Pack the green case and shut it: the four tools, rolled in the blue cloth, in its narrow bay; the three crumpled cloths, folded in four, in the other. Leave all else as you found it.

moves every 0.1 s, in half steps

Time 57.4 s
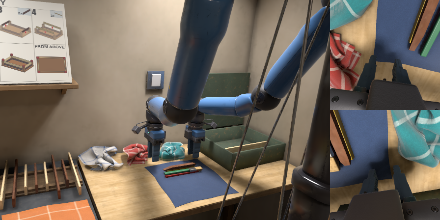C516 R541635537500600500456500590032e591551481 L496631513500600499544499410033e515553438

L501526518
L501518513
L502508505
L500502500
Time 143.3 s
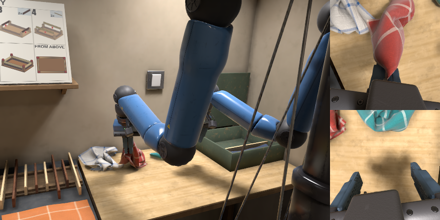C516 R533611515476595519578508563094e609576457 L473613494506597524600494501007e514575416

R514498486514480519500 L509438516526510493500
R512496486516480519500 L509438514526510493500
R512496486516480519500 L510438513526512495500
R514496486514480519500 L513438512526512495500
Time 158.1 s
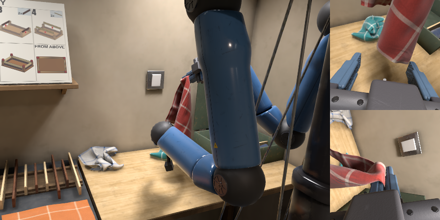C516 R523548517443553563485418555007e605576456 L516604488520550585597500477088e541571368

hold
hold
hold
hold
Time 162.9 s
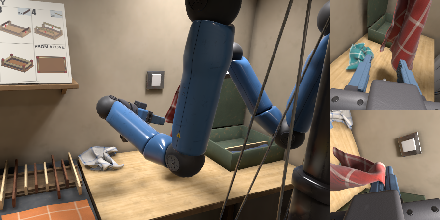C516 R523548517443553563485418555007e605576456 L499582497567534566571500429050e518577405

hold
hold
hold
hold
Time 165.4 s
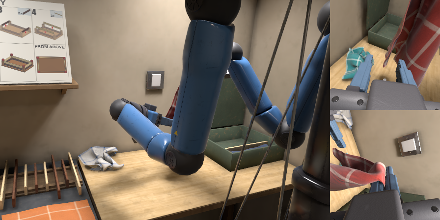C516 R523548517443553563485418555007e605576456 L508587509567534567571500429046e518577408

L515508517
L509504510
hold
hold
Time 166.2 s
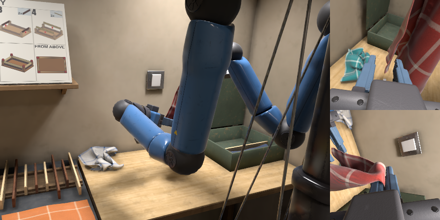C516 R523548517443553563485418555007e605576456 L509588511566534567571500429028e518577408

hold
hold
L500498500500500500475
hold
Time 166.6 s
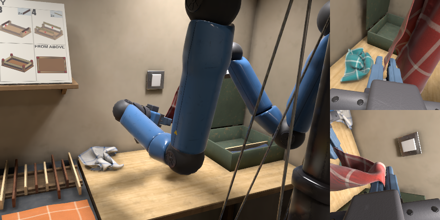C516 R523548517443553563485418555007e605576456 L509588511566534567571500429006e518577408

hold
hold
hold
hold
hold
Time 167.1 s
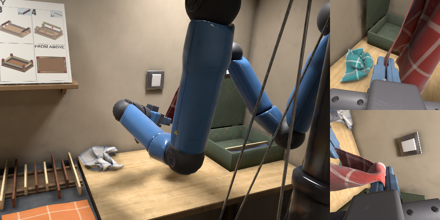C516 R523548517443553563485418555007e605576456 L509588511566534567571500429006e518577408

hold
hold
hold
hold
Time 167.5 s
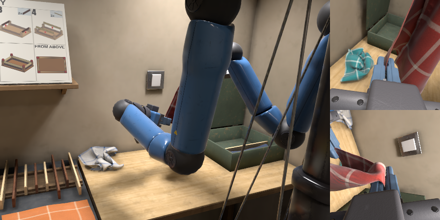C516 R523548517443553563485418555007e605576456 L509588511566534567571500429006e518577408

hold
hold
R505502504498500499500 L494498498499500508500
R510506508494500498500 L488498497499500514500
R513508512493498497500 L486496497497500518500
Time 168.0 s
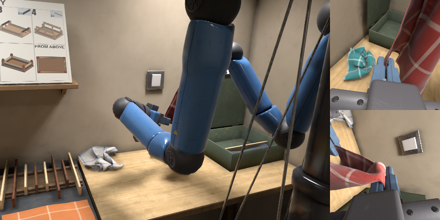C516 R524548518443554562484419557007e605576457 L508588510564538566571503429006e518577408

R514510512493498497500 L486494499498498521500
R514512512491498496500 L484494498498498521500
R516514513491498496500 L483492495497500523500
R517516516491498494500 L481488494497500525500
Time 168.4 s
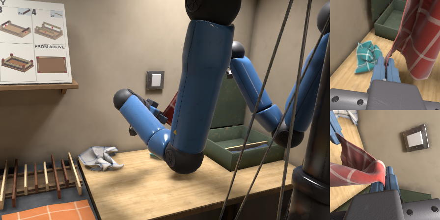C516 R527551521444560557481424562007e605576459 L504586510557549566570513430006e518577409

R519520516491498494500 L481486494496498526500
R519522516489498496500 L483484495496498526500
R517524516489498496500 L482482497496500526500
R516526515489498496500 L482480497496500526500
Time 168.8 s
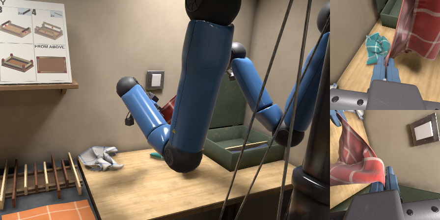C516 R531556525445566551477429567007e606576460 L500583509545562565567525430006e517577410

R516528515489498496500 L482478497498498527500
R514528514491498496500 L484478496498498527500
R512528513491498494500 L488478497496498526500
R509528510490498494500 L490478498496500526500
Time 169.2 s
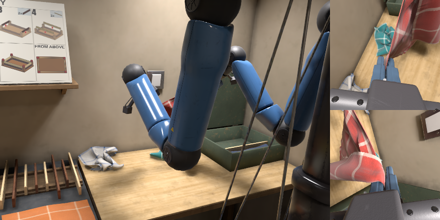C516 R534562528447572545474436572007e607576462 L497578508530571563561537430006e516576413

R507526509489498496500 L491478501496500526500
R506524511491500496500 L491478501497498525500
R505522509491500496500 L493480501497498523500
R504522506491498496500 L495484502497500523500
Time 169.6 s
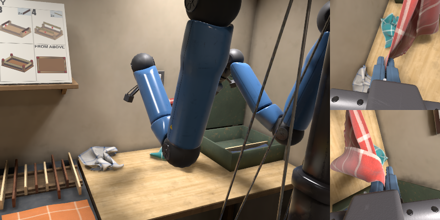C516 R536568530449577538471443577007e607575463 L495573508515577562554546429006e516576416

R502520505493498497500 L497484503496500520500
R502516505493498497500 L499484502497500518500
R500512504494498498500 L497488501498498516500
R499506502
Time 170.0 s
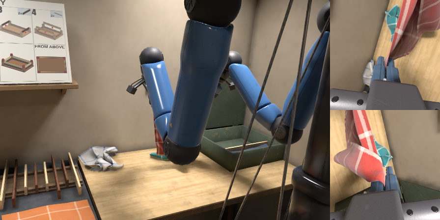C516 R536572531450580533469447579007e607575465 L494570509503580560547552428006e517575418

R500502500 L500498500
hold
hold
hold
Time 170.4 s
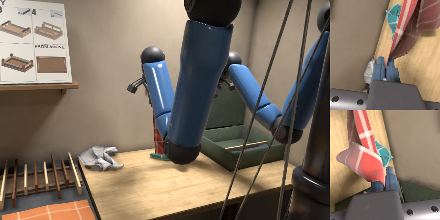C516 R536572531450580533469447579007e607575465 L494570509503580560547552428006e517575418

hold
hold
hold
hold
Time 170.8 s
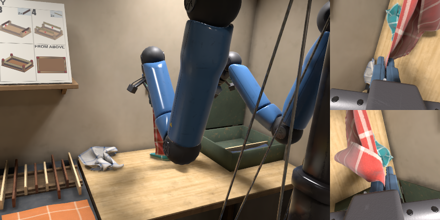C516 R536572532450580533469447579007e607575465 L494570509503580560547552428006e517575418

hold
hold
hold
hold
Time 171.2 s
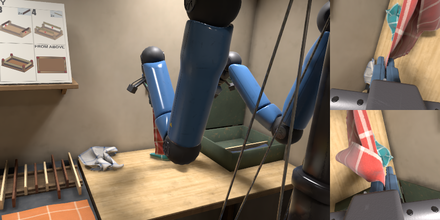C516 R536572531450580533469447579007e607575465 L494570509503580560547552428006e517575418

hold
R502500501495498502500 L499498497
R502500501489496506500 L497500497
R503498499487496510500 L494500498
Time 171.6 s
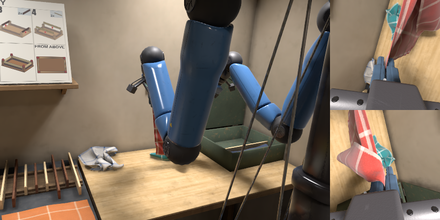C516 R536572532446580528469451581007e607575466 L494570508503580560547552428006e517575418

R504500500487494512500 L494500498
R506500500485494511500 L494500498
R506500500482494512500 L493500495
R506500500482492512500 L491498494
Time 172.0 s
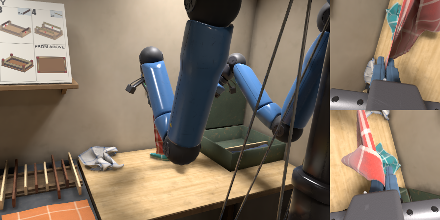C516 R536573531438577515469458585007e608575468 L493570508503580560547552428006e517575418

R506500502482492512500 L490498494499500502500
R507498503484494513500 L487498495
R511498504484494513500 L487500495
R514498503484494513500 L486500492
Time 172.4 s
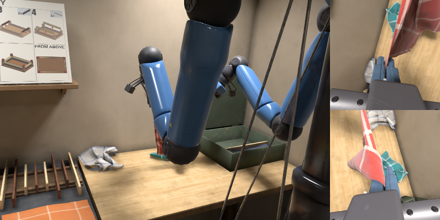C516 R537573531430572503468466588006e609574470 L492570508502580559546552428006e516575418

R514498503485496511500 L487498490
R506498500486496509500 L493498495
R506498502488496508500 L493500497
R506498502493496506500
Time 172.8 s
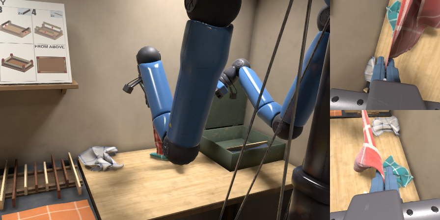C516 R538572531426566493467472590006e610574472 L491570507503580559546552428006e516575418

hold
L495498496
hold
hold
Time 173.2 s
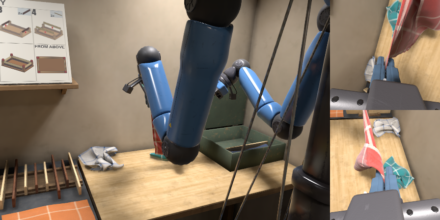C516 R538572531425566492466472590006e610574472 L491570507503580560546552428006e516575418

hold
R505498504
hold
hold
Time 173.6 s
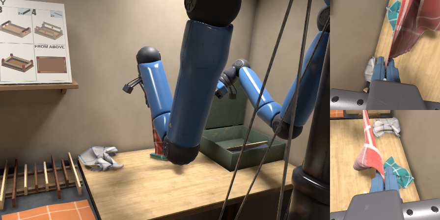C516 R538572531425566492466472590006e610574473 L491570507503580559546552428006e516575418

hold
hold
hold
hold
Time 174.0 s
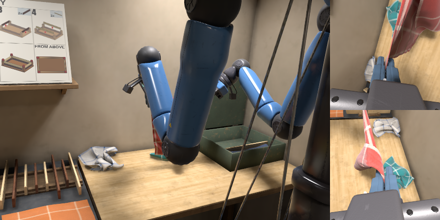C516 R538572531425566492466472590006e610574473 L491570507503580559546552428006e516575418

R505498504506504500500 L494498498502500501500
R504498506514508501500
R504498506519510501500 L497498497502498501500
R505498504521510502500
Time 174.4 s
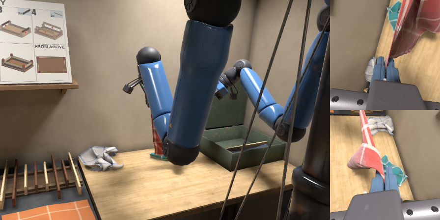C516 R538572532425566504471462588006e611575469 L491570507502580560546553429006e516575417

R505498504523510503500 L497498497504498501500
R502498505523510503500 L496500499
R501498507525512503500 L496500499503500503500
R501498507526512504500
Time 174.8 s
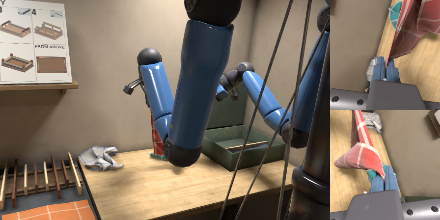C516 R537572533424562521479446582006e614576461 L491570507501578562545555430006e517576416

R502498505526512504500 L498498499502498501500
R504496506527514502500 L498498499504498501500
R504496506529514503500 L498498499504500501500
R502496505529514503500 L500498500504500501500
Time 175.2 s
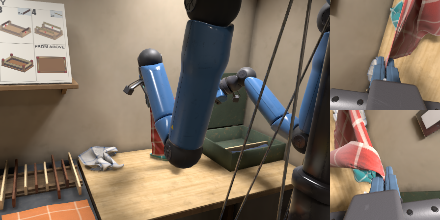C516 R538571534426554541488430571006e619578452 L491570507500577564545557431006e518576415

R503496503529514503500
R503494503531514504500 L500500500504500501500
R502494505531512504500
R501494503529512503500 L500498500504498501500
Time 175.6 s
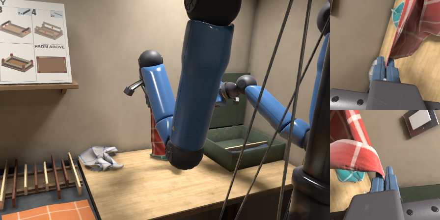C516 R538570535430541558496416554006e624578444 L491570507499576565545559433006e518576413

R501496503529514503500 L500498500504498501500
R501496503528514505500 L500498500504500501500
R502494501526512504500
R502494501525510501500 L502500501502500501500
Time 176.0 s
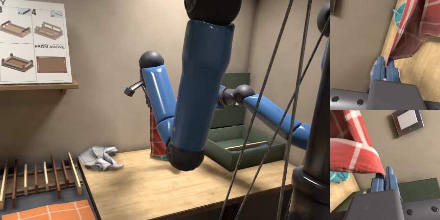C516 R538569535435526572503407536006e630577439 L491570507498574567545560434006e519577412

R501496503525510501500 L502500501504500501500
R501494503525512503500
R503496499522510504500 L500498500502498501500
R501496498520508504500 L500498500502498501500
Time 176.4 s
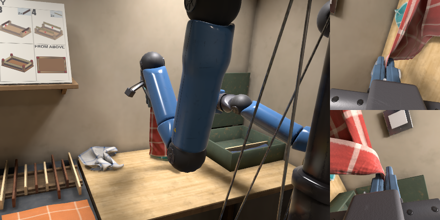C516 R538569536441511580507402518006e633577438 L491570507497573568545562436006e520577411

R502496501519508501500 L502500501504500501500
R500496500517508500500
hold
hold
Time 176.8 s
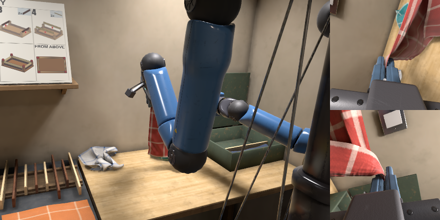C516 R538568535444503583508401509006e634576438 L491570508497572569544563437006e520577410

hold
hold
hold
hold
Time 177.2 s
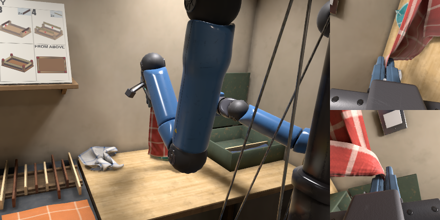C516 R538568536444503583508401509006e634576438 L491570508497572569544563437006e520577410

hold
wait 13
R500504500495498502500 L500496500
R498510499488494504500 L500492500501500498500
R499512497483492504500 L501492498503502497500
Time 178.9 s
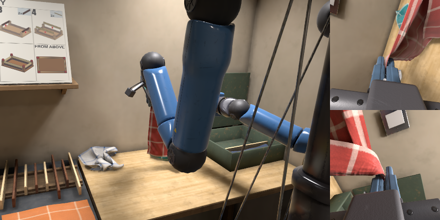C516 R538569536442507581509402515006e633576438 L491569508498572570545563437006e520577410

R500514496481494505500 L503492499
R498516495481494505500 L503490499503500497500
R496516494479492504500 L502488501501500496500
R495516496477490504500 L502488501501502496500
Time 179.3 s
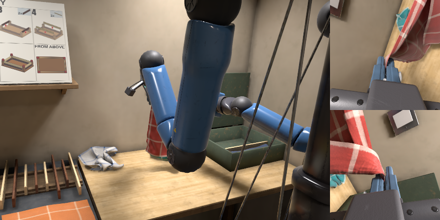C516 R537573534437517576512406531006e633576437 L492567507500570571546563437006e519577411

R495520496476490506500 L502488501503502497500
R496520494476490506500 L503486499503502497500
R495520491476490506500 L504486500503502497500
R495520491474490507500 L506486500504502495500
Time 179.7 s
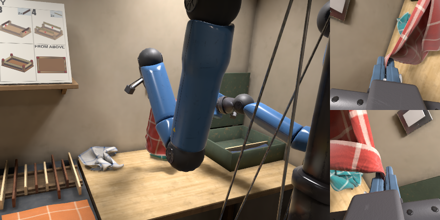C516 R536578533431527566513414549006e632577437 L493564508503569573547564438006e519577412

R493522491474490507500 L506486500504502495500
R493522491474488507500 L506486502501502496500
R493522491472488506500 L506484502501502496500
R491522490472490506500 L508484501504502495500
